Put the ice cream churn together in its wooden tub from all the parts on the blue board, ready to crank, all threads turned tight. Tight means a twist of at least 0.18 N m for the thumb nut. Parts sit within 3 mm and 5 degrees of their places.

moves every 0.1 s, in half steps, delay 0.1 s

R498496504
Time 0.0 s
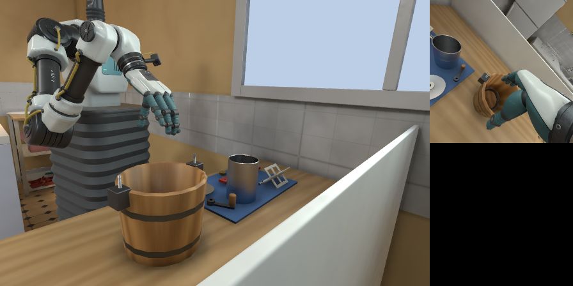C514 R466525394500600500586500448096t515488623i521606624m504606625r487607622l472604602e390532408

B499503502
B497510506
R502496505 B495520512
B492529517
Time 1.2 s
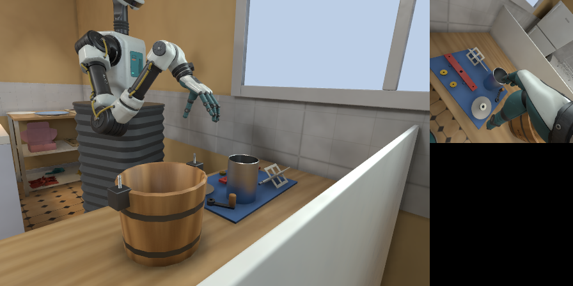C514 R492524455500600500594500465096t515488623i521606624m504606625r487607622l472604602e413532451

B488538523
B490531519
B494522514
B497513508
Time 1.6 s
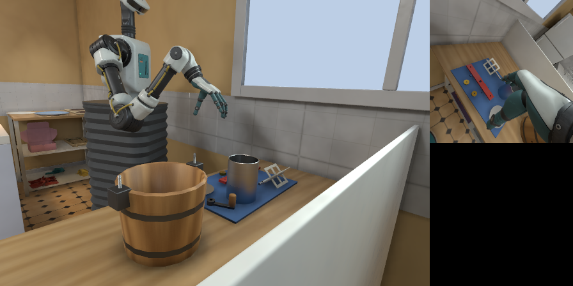C514 R498524480500600500596500471096t515488623i521606624m504606625r487607622l472604602e421532472

hold
hold
hold
hold
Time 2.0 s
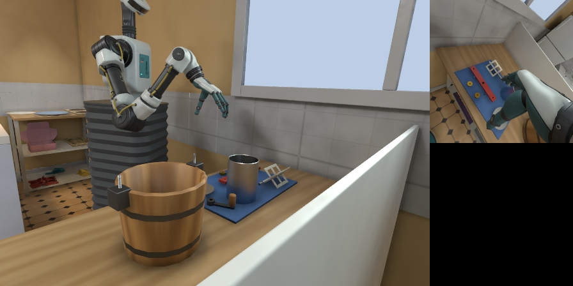C514 R499525480500600500596500472096t515488623i521606624m504606625r487607622l472604602e421532474

hold
hold
hold
hold
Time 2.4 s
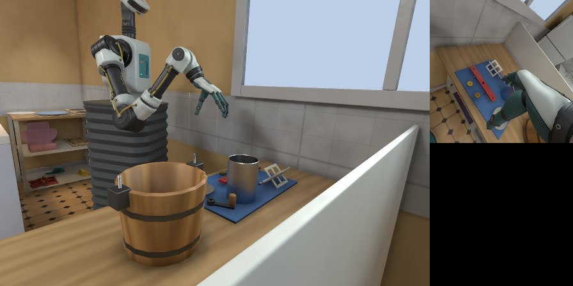C514 R499524481500600500596500472096t515488623i521606624m504606625r487607622l472604602e422532474

hold
hold
R500496504
R503496508502498496500
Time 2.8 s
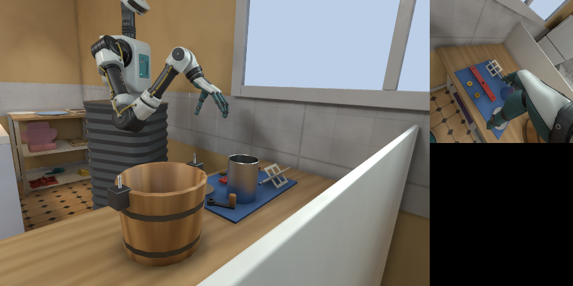C514 R499525480500600500596500472096t515488623i521606624m504606625r487607622l472604602e421532474

R508496512504498495500
R511496514507498494500
R514494517510496492500
R517494521512494488500
